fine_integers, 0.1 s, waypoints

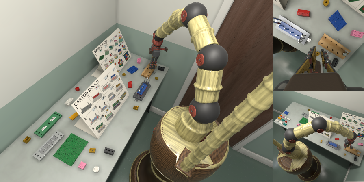R 510 -421 145, -1 0 -100, 70 -72 -1, 17. Base. Camera 99 542 993, 31 -58 -75, -81 -58 11
50999,-42069,14547,-29068,-11776,73,1668,0,0,0

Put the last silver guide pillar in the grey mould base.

53695,-46917,14606,-29180,-11808,41,1668,-19,36,-1
